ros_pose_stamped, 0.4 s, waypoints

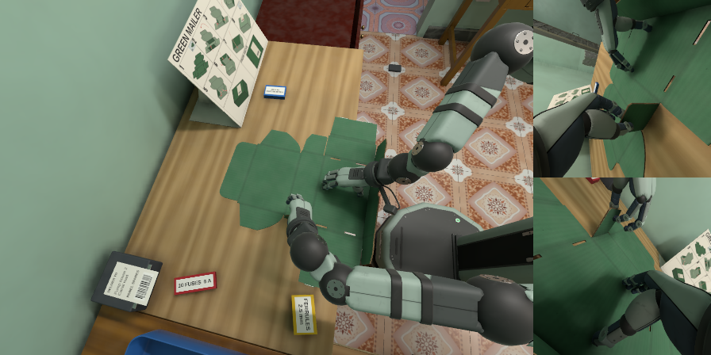R 565 3 813, 4 0 -100, 100 -5 3, 81, tips 13 -11 102, 18 89 104, 3 90 105, -10 90 102. L 687 125 858, 34 -1 -94, 3 100 0, 11, tips 13 -38 104, 17 -47 102, 4 -76 105, -10 -77 102. Base. Camera 671 290 1510, 16 -37 -92, -97 -23 -7
right_pose: {position: {x: 0.5654, y: 0.0029, z: 0.8128}, orientation: {x: 0.725, y: 0.689, z: 0.014, w: 0.011}}
right_gripper: {position: 0.0806}
right_thumb: {thumb_x: 0.0127, thumb_y: -0.0107, thumb_z: 0.1023}
right_index: {index_x: 0.0176, index_y: 0.0893, index_z: 0.1042}
right_middle: {middle_x: 0.0034, middle_y: 0.0900, middle_z: 0.1053}
right_ring: {ring_x: -0.0104, ring_y: 0.0900, ring_z: 0.1019}
left_pose: {position: {x: 0.6865, y: 0.1246, z: 0.8575}, orientation: {x: 0.015, y: 0.985, z: -0.004, w: 0.172}}
left_gripper: {position: 0.0111}
left_thumb: {thumb_x: 0.0133, thumb_y: -0.0378, thumb_z: 0.1041}
left_index: {index_x: 0.0175, index_y: -0.0467, index_z: 0.1020}
left_middle: {middle_x: 0.0035, middle_y: -0.0765, middle_z: 0.1051}
left_ring: {ring_x: -0.0104, ring_y: -0.0766, ring_z: 0.1025}
base: {forward: 0.0000, left: 0.0000, turn_left: 0.000}

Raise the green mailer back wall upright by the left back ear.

right_pose: {position: {x: 0.5622, y: 0.0028, z: 0.7997}, orientation: {x: 0.723, y: 0.691, z: 0.003, w: 0.000}}
right_gripper: {position: 0.0719}
right_thumb: {thumb_x: 0.0118, thumb_y: -0.0056, thumb_z: 0.1033}
right_index: {index_x: 0.0178, index_y: 0.0890, index_z: 0.1043}
right_middle: {middle_x: 0.0044, middle_y: 0.0767, middle_z: 0.1080}
left_pose: {position: {x: 0.6604, y: 0.1211, z: 0.8665}, orientation: {x: 0.026, y: 0.984, z: 0.006, w: 0.174}}
left_gripper: {position: 0.0006}
left_thumb: {thumb_x: 0.0179, thumb_y: -0.0682, thumb_z: 0.0859}
left_index: {index_x: 0.0167, index_y: -0.0263, index_z: 0.0905}
left_middle: {middle_x: 0.0035, middle_y: -0.0769, middle_z: 0.1050}
left_ring: {ring_x: -0.0104, ring_y: -0.0764, ring_z: 0.1025}
base: {forward: 0.0000, left: -0.0001, turn_left: 0.000}
